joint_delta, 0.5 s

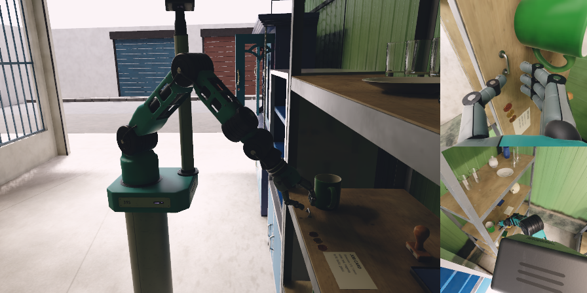R joints -57 44 97 -19 5 -24, 284 584 45, 1 62 -78, 3 78 62, 19, tips 0 -18 122, 19 16 123, 0 16 123, -19 16 123. Camera 1144 401 458, -96 -7 -27, -7 100 -2

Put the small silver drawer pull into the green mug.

R496506496499501497501t500501499i500500500m500500500r500500500
